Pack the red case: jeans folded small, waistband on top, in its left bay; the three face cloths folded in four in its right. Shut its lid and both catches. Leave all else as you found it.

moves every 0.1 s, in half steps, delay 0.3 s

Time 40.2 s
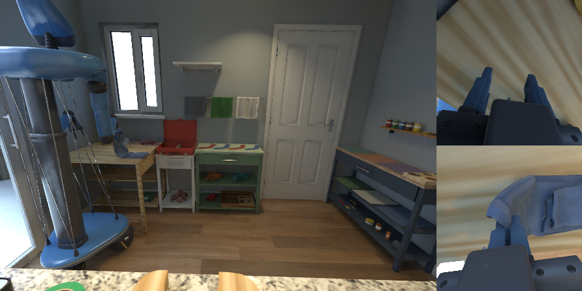C516 R272608659497599517600503500010e293581578 L178600669502594534580478556050e188581578

R578498492506500521500
R578510492502502522500
R578518494500502522500
R574526494498502523500
R568534494496502521500
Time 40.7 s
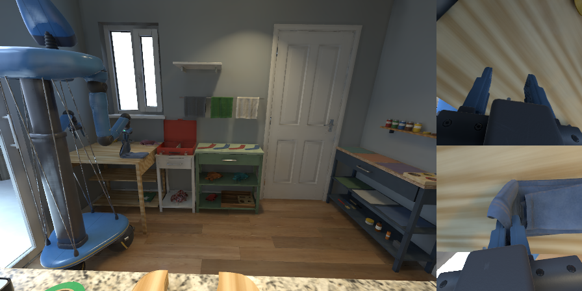C516 R294606656476594523597525500009e295581570 L178600669502594534580478556050e188581578

R562546493491502520500
R556556494489502518500
R552562494487500517500
R548562495484500515500
R538554495486500513500
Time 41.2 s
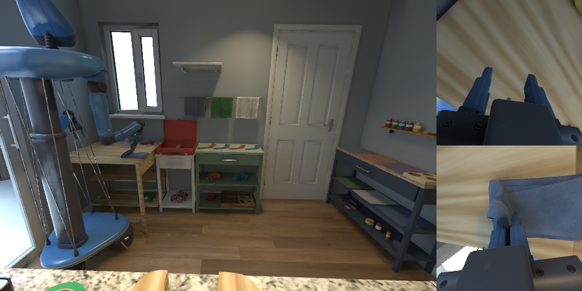C516 R312617654457588519590544496009e298581575 L178600669502594534580478556050e188581578

R526540495489498508500
R514520497494498503500
R504504499498500500500
hold
hold
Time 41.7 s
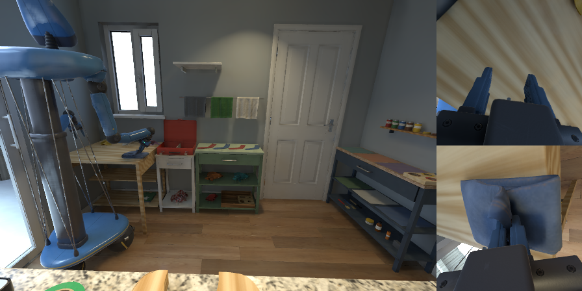C516 R321630653447585510584553492009e304580583 L178600669502594534580478556050e188581578

R500500500
hold
hold
hold
hold
hold
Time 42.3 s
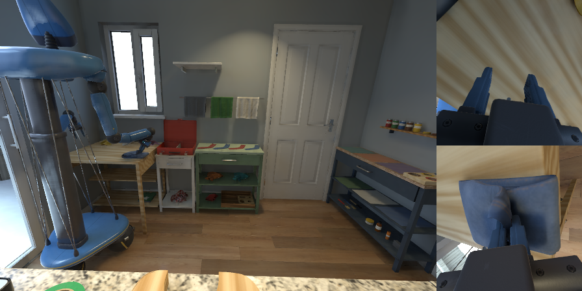C516 R321630653448585510584553492009e304580583 L178600669502594534580478556050e188581578

R504502499498500500515
R508506499496500499500
R508506501496500491500
R506504501499500482500
R508502499500500478500
R512504498500500476500
R518504499500500476500
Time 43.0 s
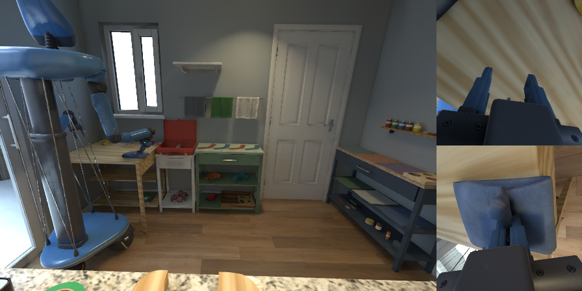C516 R322631653453588508588547491022e304580583 L178601669502594534580478556050e188581578

R526504499500500478500
R530504498498502478500
R534502498498502478497
R536500497499500484490
R536500497500500488490
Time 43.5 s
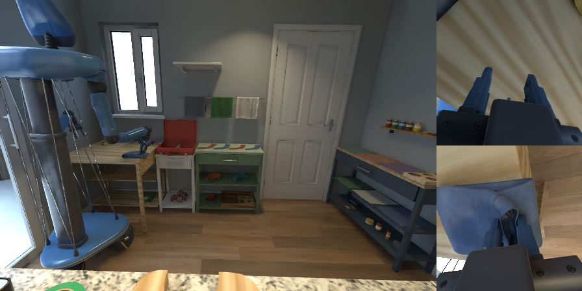C516 R328632653474596507596527490024e301580581 L178600669502594534580478556050e188581578

R536492499
R534482498500500498513
R518464497
R499446492502500500524
R485438483506498499500
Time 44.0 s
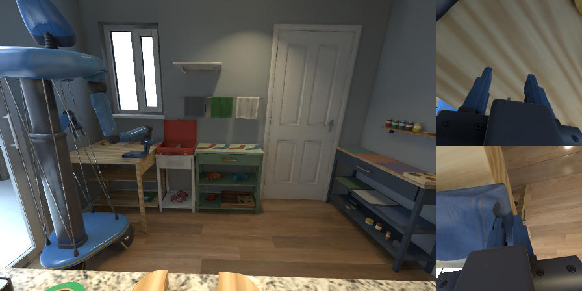C516 R338630652483598506598518490014e303580582 L178600669502594534580478556050e188581578

R475440474509496496524
R465446466511496496500
R460454461511496496511
R465466466509496496500
R473478475508498499500
